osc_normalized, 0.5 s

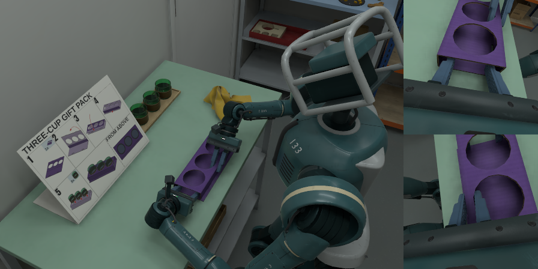R 345 -135 883, 17 64 -75, 97 -24 1, 15. L 419 -24 867, -22 -86 -47, -97 25 0, 55. Base. Camera 206 772 1914, 15 -71 -69, -98 -21 0

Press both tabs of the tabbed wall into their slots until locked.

[0.028, -0.010, -0.027, -0.015, -0.031, 0.006, 0.97, 0.000, 0.000, 0.000, 0.000, 0.000, 0.000, 0.01, 0.000, 0.000, 0.000]
